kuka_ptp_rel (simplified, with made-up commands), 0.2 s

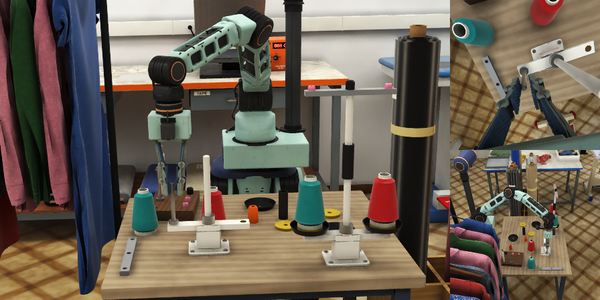R joints 0 46 -41 71 30 73 142, 580 -235 166, 1 0 -100, 6 100 0, 19. Torso joints 230. Base. Camera 2078 -132 656, -97 2 -26, 2 100 -2

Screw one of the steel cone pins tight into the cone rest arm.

PTP_REL {A1 0.22, A2 0.14, A3 0.27, A4 -0.33, A5 -0.13, A6 0.28, A7 -0.51}
